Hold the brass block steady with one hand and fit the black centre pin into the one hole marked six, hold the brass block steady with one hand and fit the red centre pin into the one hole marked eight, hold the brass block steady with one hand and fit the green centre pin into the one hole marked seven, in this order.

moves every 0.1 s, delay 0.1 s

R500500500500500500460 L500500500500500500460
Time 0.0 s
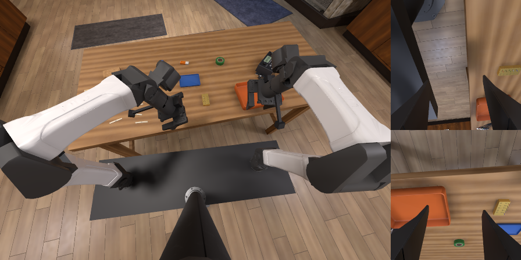C568 R568624328497593536400499494075 L476625314537593506482501598075

R498500503499500501460 L502500502500500500460
R494499508499499503460 L505500506500499500460
R488497516498498505461 L510500513500499499470
R482495524496497508500 L514499520501498499500
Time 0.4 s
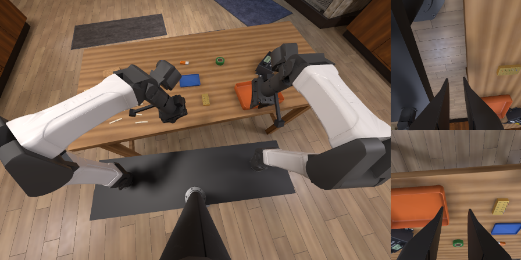C568 R566624330495594535400497493024 L477625315537593506481501598010

R475493534494496512500 L520498528501497498500
R469493542492495515500 L524497535501497497500
R465495546491494516500 L528497541501496497500
R462497546490494517500 L532497546501496497500
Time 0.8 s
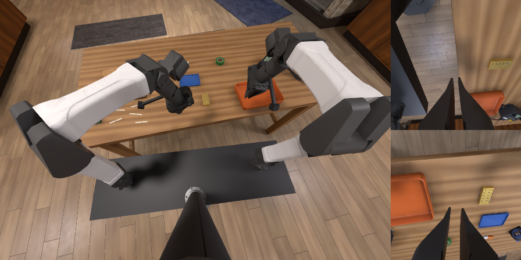C568 R557622344478594528403481488015 L484624326539592508478500598007

R460501544490495518500 L533499548501495497500
R459507544489495519500 L533503548501495496500
R459515542489496519500 L532513546500495496500
R461524538488496519500 L531524542500496497500
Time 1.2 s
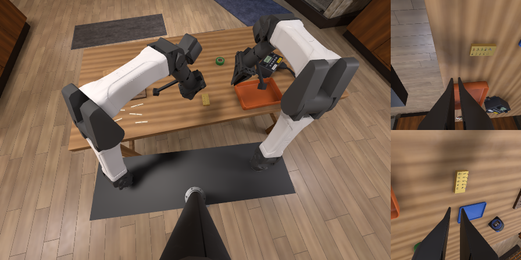C568 R541624363453587513412455485015 L499625346543589513472499596007

R464533533488496518500 L528535537500496497500
R466542529489497517500 L524543535500496497500
R470549524490498515500 L520547532501496497500
R474552518491498514500 L516547527501497497500
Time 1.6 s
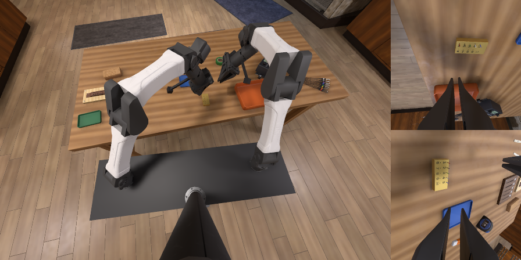C568 R529638375435576501425435488015 L508639359545588516467500594007

R479552513492498512500 L512544522
R484545508494499509500 L508537516500498498500
R489536505495500507500 L506529511
R492527503497500505500 L504523507
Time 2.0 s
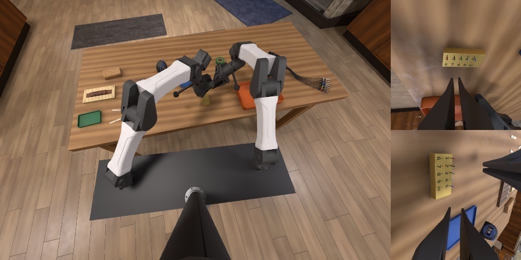C568 R523654379426567494433426492015 L511652365546587518465500594007

R494517501498500503500 L503516504
R497508501499500502500
hold
hold
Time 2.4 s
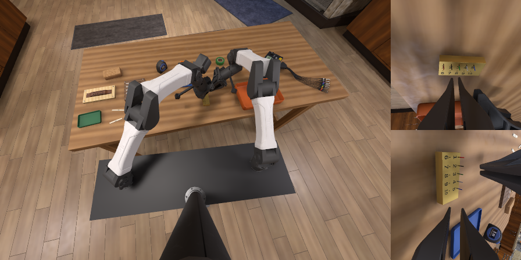C568 R522660380424565493436424493015 L512657366546587518465500594007

R499501500 L501501500500500499500
R499505499500499500500 L503501500
R498510499501498499500 L504502499
R497515499503497499500 L505502499
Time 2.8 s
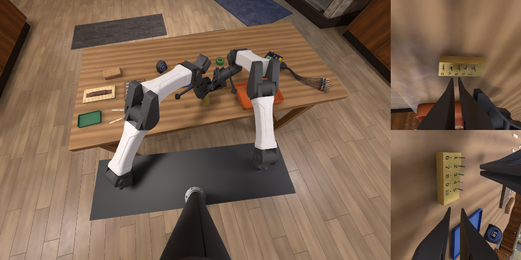C568 R521661379424565492436424493015 L512657366546587518465500594007

R496519500504497499500 L505503498499500498500
R496519500504497499500 L506504498
R497517500 L506506498
R498513500 L505507498498499499500
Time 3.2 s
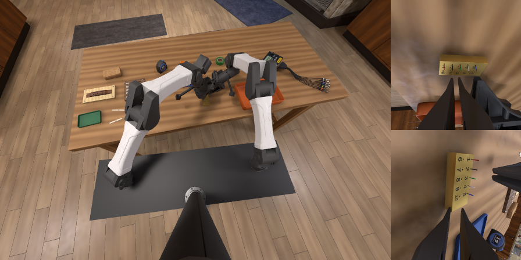C568 R520667379425566492435425488015 L514658365547586517465501594007

R499512500 L505506499
R504516502501499495500 L505505499
R509522503503499491500 L504504499499499499500
R516530505505499487500 L504503499
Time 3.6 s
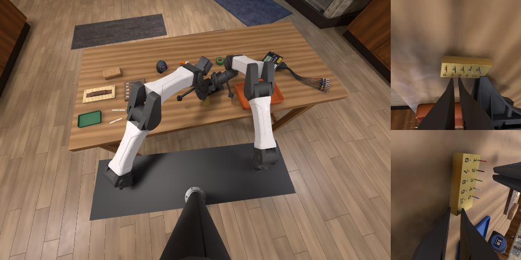C568 R519669380425566492435425487015 L515660365548586516464502593007

R520535506506498484497 L503503499499500499500
R521535508507498482508 L502502499499500499500
R520535508
hold
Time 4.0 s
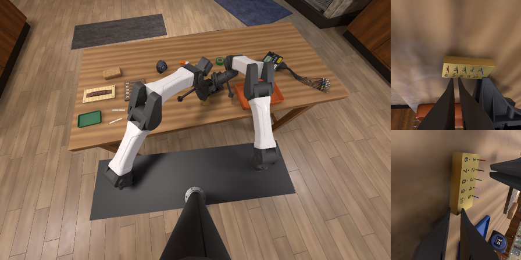C568 R519670379425566491435425488015 L515660365548586516463503593007

hold
hold
hold
R521535507 L498505501499500500500
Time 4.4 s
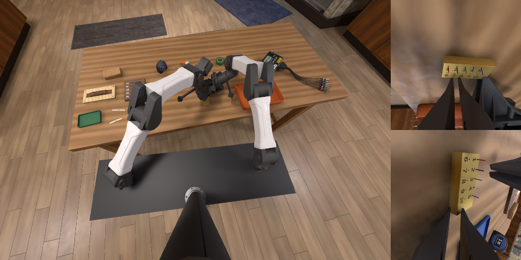C568 R519670380425566491435425489015 L515660365548586516463503593007

R522536507 L496508502498500500500
L498510502
R522536508508497481500 L499510502
L500508501500500500500
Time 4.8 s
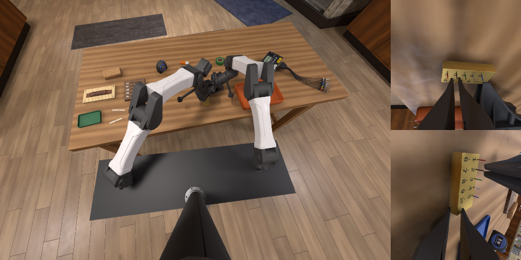C568 R519670379425565491436424489015 L514663366548587515463505593007

hold
R522536508
hold
L501502500500500500493
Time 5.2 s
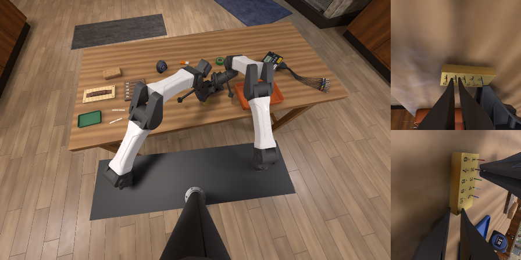C568 R519670379425565491436424489015 L514664366548587515463504593007

hold
hold
hold
L500499500500500499500
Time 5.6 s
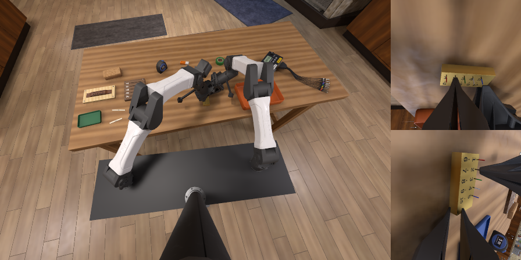C568 R519670379425565491436424490015 L515664366548587515463504593000

L500497501
L500497500
L500496499
L500496499
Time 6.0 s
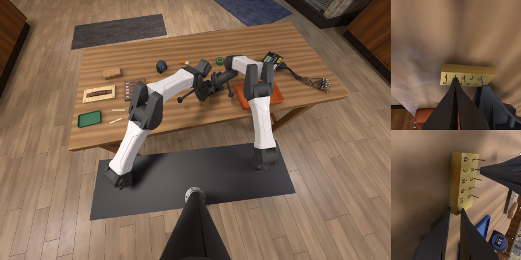C568 R519670379425565491436424490015 L514664366548586515463504593000

L500496499
L500496499
L500495500
L500494500
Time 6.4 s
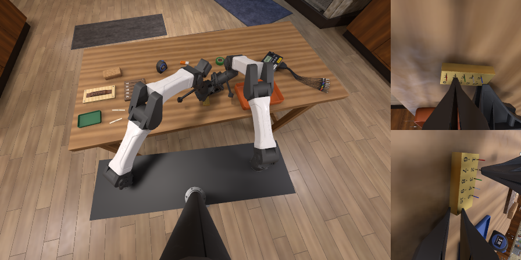C568 R519670379425565491436424490015 L514663366548586515463504593000

L500494500
L500494500
L500494500
hold
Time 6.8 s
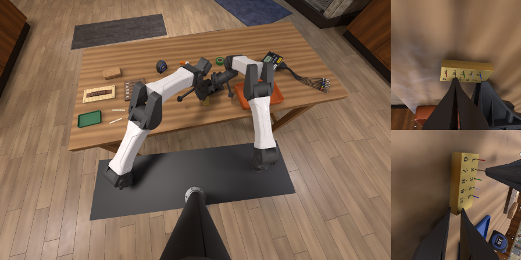C568 R519670379425565491436424490015 L514661366548586515463504593000

hold
hold
L503497498501500500500
L505496496
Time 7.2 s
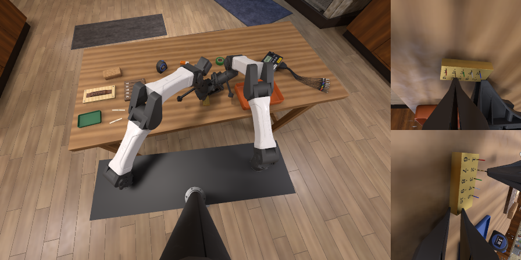C568 R519670379425565491436424490015 L514661366548586515463504593000

L506498496501499501500
L509499495
L511499495
L510500496
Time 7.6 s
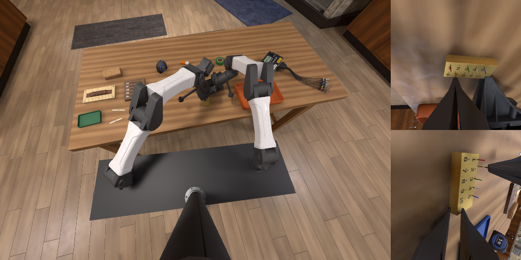C568 R519670379425565491436424490015 L517660364548586516463503593000

L508502496
L505502497
hold
L501501499
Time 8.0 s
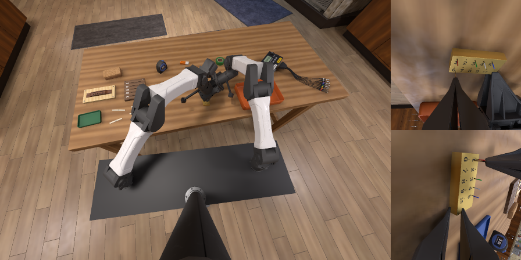C568 R519670379425565491436424490015 L520660363548586516463503593000

hold
hold
L498504499500500500500
L497505499
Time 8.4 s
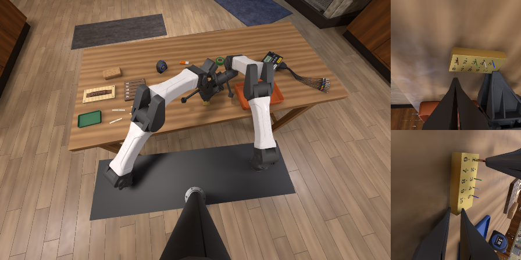C568 R519670379425565491436424490015 L520661363548586517463503593000

hold
hold
L500499501
hold
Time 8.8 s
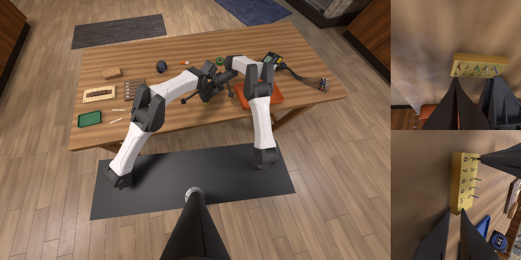C568 R519670379425565491436424490015 L519662363548586516463503593000

hold
L500502501500501500500
L501505502499501500500
L501506501
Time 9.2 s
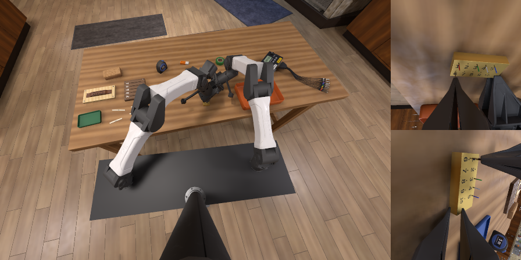C568 R519670379425565491436424490015 L519662363548586516463503593000

hold
hold
L499504500
L498504501
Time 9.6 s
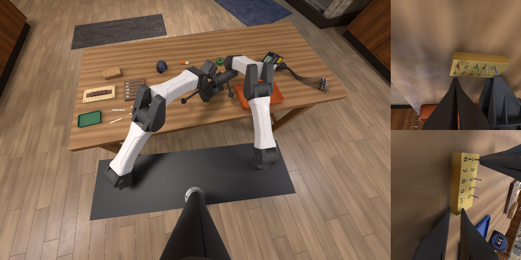C568 R519670379425565491436424490015 L519662363548586516463504593000

hold
L499504501500500501500
hold
hold
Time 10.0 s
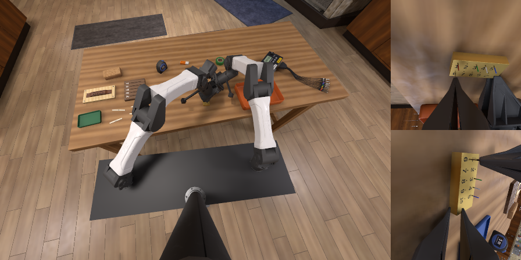C568 R519670379425565491436424490015 L519662363548586515463504593000

hold
hold
L499503500501500501500
L500503501
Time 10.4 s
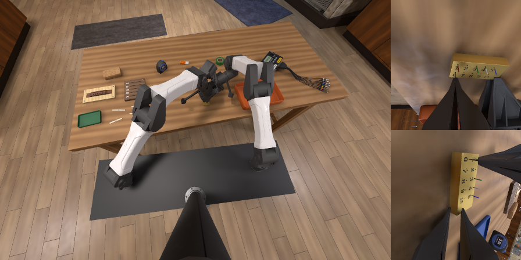C568 R519670379425565491436424490015 L519663363548586515463504593000

L500503501
L500503501501499502500
L497507499500499503500
L493511497498499504500
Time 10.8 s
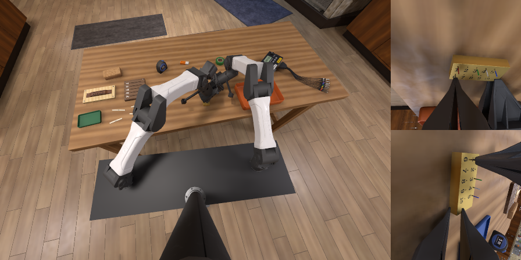C568 R519670379425565491436424490015 L520664363547587516463503593000

L490514494497499505500
L488516491496499506500
L487515491495498505500
L488512492495499504500
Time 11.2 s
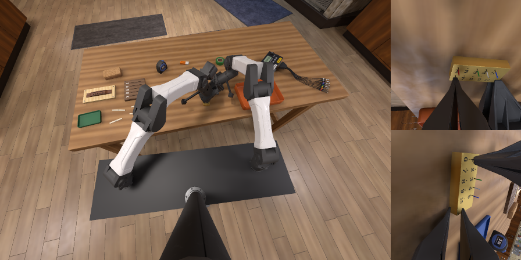C568 R519670380425565491436424489015 L519664363546587516462503593000

L494506495497499502500
L499500499500500501500
L500500500
L499501501500499501500
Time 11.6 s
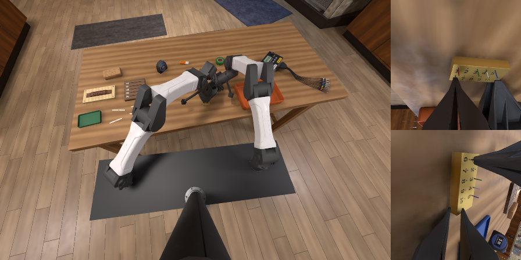C568 R519670379425565491436424490015 L520664363548587516463504593000

hold
hold
L498501501500500501510
L498501501500500501509
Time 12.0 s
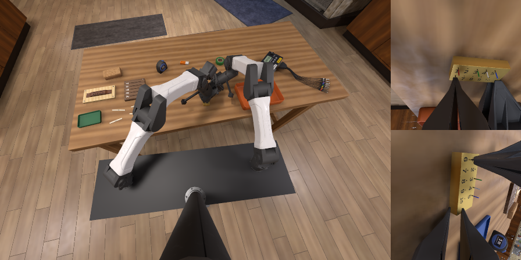C568 R519670379425565491436424490015 L519664363547587516462504593010

hold
hold
hold
hold
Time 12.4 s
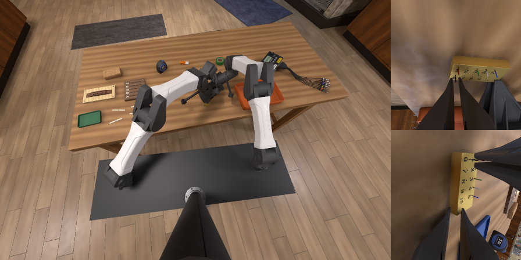C568 R519670379425565491436424490015 L519664363547587516462504593008

L498499500
L497497500
L496492500
L494488500
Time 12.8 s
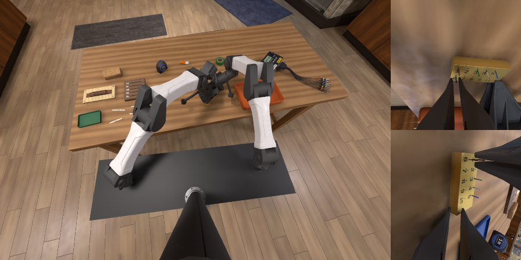C568 R519670379425565491436424490015 L519663363547587515462504593008

L490489500
L486495500
L488501499501501500500
L493502499
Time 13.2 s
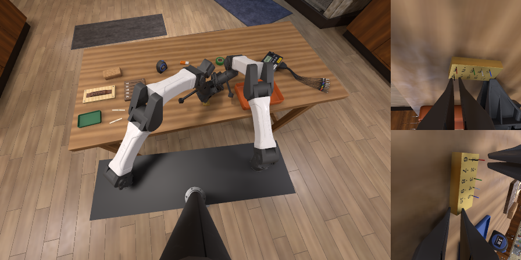C568 R519670379425565491436424490015 L515661363546587516462504593008

L498501500
hold
hold
L502501500
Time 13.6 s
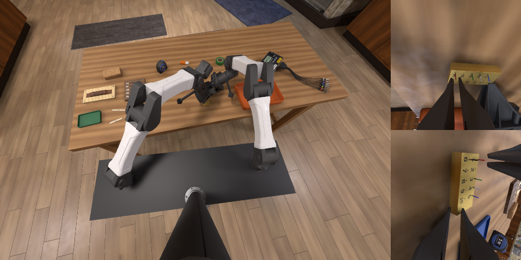C568 R519670379425565491436424490015 L514662362546587516463503593008

L503504500500500499500
L504504501
L505504500
hold
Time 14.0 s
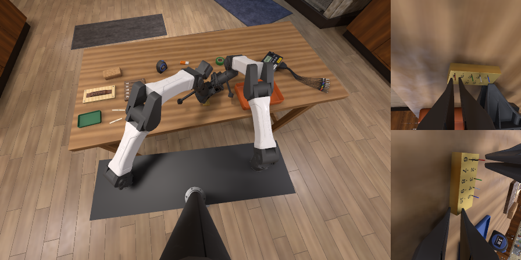C568 R519670379425565491436424490015 L515663362547587516463503593008

hold
L502501501
hold
hold
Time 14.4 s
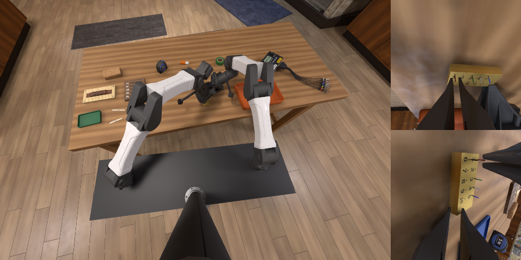C568 R519670379425565491436424490015 L515664363547587516463503593008

L502500499500500498500
hold
hold
L502498500
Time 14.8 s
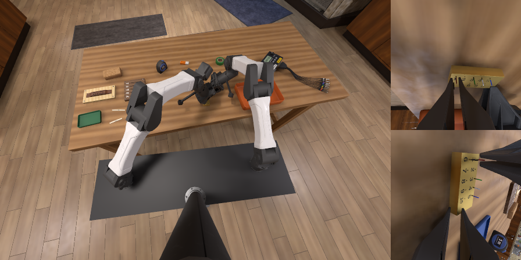C568 R519670379425565491436424490015 L515664362548587516463504593008

hold
hold
L502497500500500499500
L501498500
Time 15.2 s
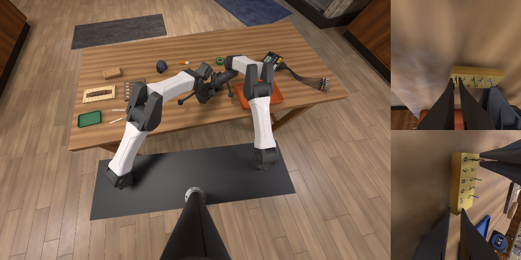C568 R519670379425565491436424490015 L515664362548587515463504593008

hold
hold
hold
L501497501
L501496501500501500500
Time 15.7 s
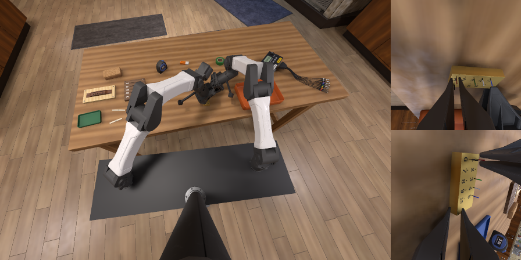C568 R519670379425565491436424490015 L515664362548587515463504593008

L502495501
hold
hold
hold
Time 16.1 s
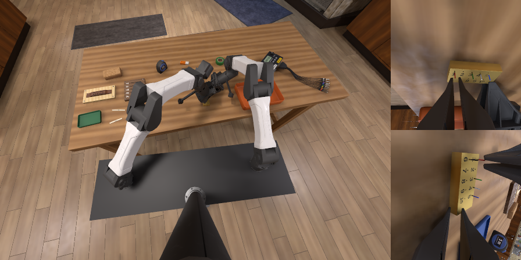C568 R519670379425565491436424490015 L516663363548586516463503593008

L500502498499500499500
L500503498
hold
hold
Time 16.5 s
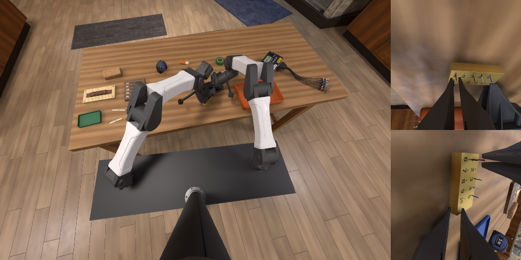C568 R519670379425565491436424490015 L515664362548586515463504593008

hold
L501499501501499500500
L500499502
hold
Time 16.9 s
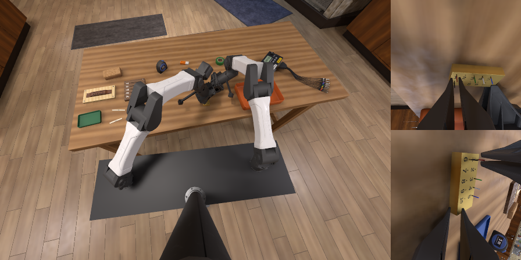C568 R519670379425565491436424490015 L515664362548587515463504593008

L500498502501499500500
hold
hold
hold
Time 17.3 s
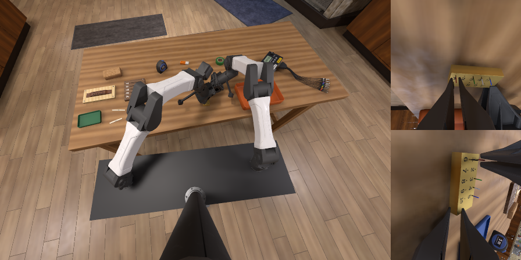C568 R519670379425565491436424490015 L515664363547587516462504592008

L501498501501500500492
hold
hold
hold
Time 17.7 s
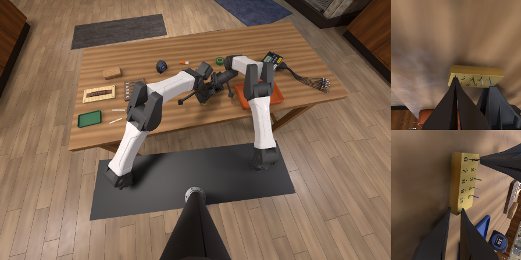C568 R519670379425565491436424490015 L515664363547587516462504593000

hold
hold
L500497502501499499500
L500496502
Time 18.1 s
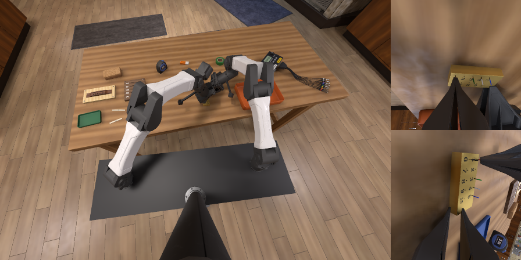C568 R519670379425565491436424490015 L515664363547587516462504592000

L500496501500500499500
L500496500
L500495500
L500495500
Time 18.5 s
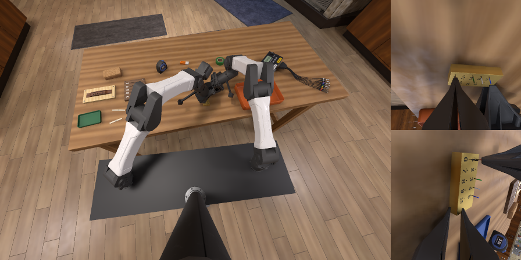C568 R519670379425565491436424490015 L515663363548586516462504592000

hold
L500495500
L501494500
L501493499
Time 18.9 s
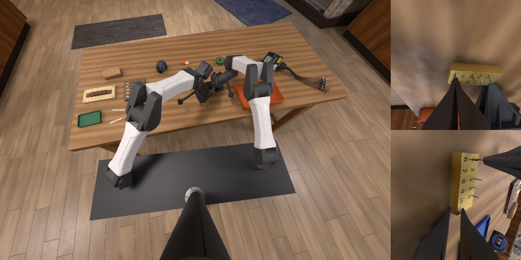C568 R519670379425565491436424490015 L515662363548586516462504592000

L501492500
L500493500
hold
L500497499
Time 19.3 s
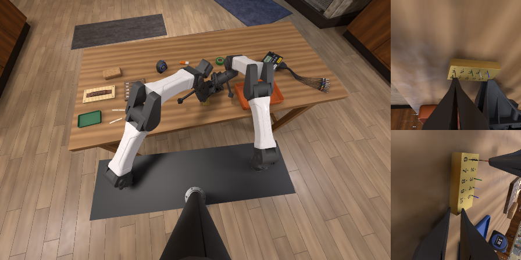C568 R519670379425565491436424490015 L515661363548586516462504592000

hold
hold
L503498501500501500500
L506499503500502500500
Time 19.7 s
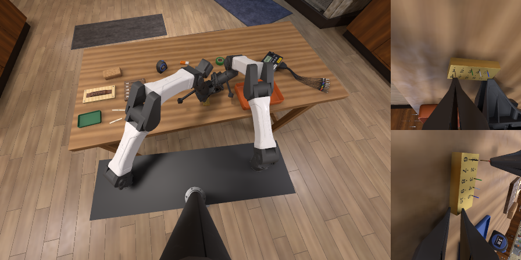C568 R519670379425565491436424490015 L515660363548586516462504592000

L505501508499502501500
L503502512
L504502512
L505503512
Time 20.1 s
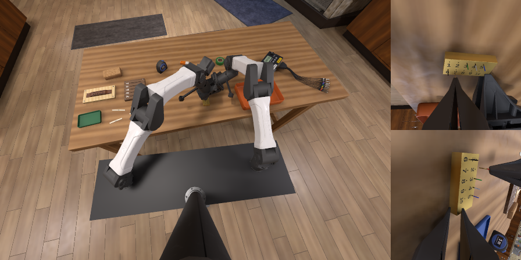C568 R519670379425565491436424490015 L517660366547587515464504593000

L506505508500500500500
L506504504
L504502502
hold
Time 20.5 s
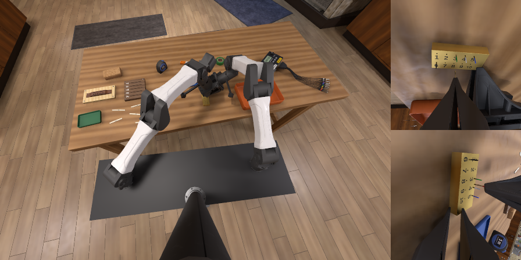C568 R519670379425565491436424490015 L519661369547587515464504593000

hold
hold
L499503499
L499503499499499500500
